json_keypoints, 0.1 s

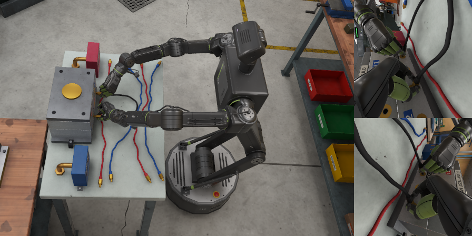R 670 -109 56, 69 -1 -72, 1 100 0, 3, tips 17 35 123, 16 60 125, 7 46 62, -10 43 55, -22 42 50. L 672 33 53, 68 -2 -73, 3 100 0, 3, tips 17 -34 124, 17 -59 125, 6 -45 62, -10 -43 55, -22 -42 51. Base. Camera 551 1049 1620, -15 -54 -83, -99 5 14
{"right": {"points": [586.5, -108.2, 141.9, 669.8, -120.6, 55.7, 670.0, -97.9, 55.6], "thumb": [17.3, 35.2, 123.5], "index": [15.9, 60.0, 124.5], "middle": [6.8, 45.7, 62.4], "ring": [-10.3, 43.2, 55.3], "little": [-21.8, 41.6, 50.4]}, "left": {"points": [589.8, 35.4, 140.3, 672.1, 44.5, 52.7, 671.5, 21.9, 52.8], "thumb": [16.8, -34.4, 123.6], "index": [16.5, -59.2, 124.7], "middle": [6.0, -44.7, 62.5], "ring": [-10.4, -43.5, 55.3], "little": [-22.1, -42.2, 50.5]}, "base": [0.0, 0.0, 0.000]}

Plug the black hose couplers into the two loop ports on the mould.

{"right": {"points": [588.9, -108.6, 141.7, 672.5, -119.9, 55.8, 672.7, -99.9, 55.7], "thumb": [20.6, 70.5, 104.7], "index": [22.4, 27.8, 107.0], "middle": [6.7, 45.7, 62.5], "ring": [-10.4, 43.3, 54.9], "little": [-21.3, 41.6, 50.7]}, "left": {"points": [593.1, 36.1, 140.4, 675.7, 44.2, 53.2, 675.2, 24.2, 53.2], "thumb": [19.5, -69.7, 104.9], "index": [22.2, -26.2, 106.9], "middle": [6.0, -44.7, 62.6], "ring": [-10.6, -43.2, 55.3], "little": [-21.8, -42.4, 50.3]}, "base": [0.1, 0.0, 0.000]}
